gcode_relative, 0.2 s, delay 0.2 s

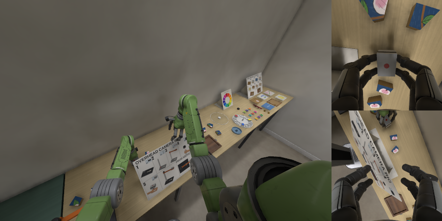R 532 -213 331, 4 26 -97, 99 -16 0, 69, tips 18 -43 147, 18 43 147, -18 42 147, -18 -43 146. L 584 85 47, 0 0 -100, 94 35 0, 35, tips 18 25 146, 18 -26 146, -18 -26 146, -18 25 146. Base. Camera 116 -27 910, 73 -23 -64, -30 -95 0

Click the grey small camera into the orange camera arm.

T1 G91 G1 X0.0 Y0.0 Z0.0 A0.0 B0.0 C0.0 S70.0
T2 G91 G1 X-1.5 Y1.4 Z42.2 A-0.1 B-0.2 C-2.3 S20.0
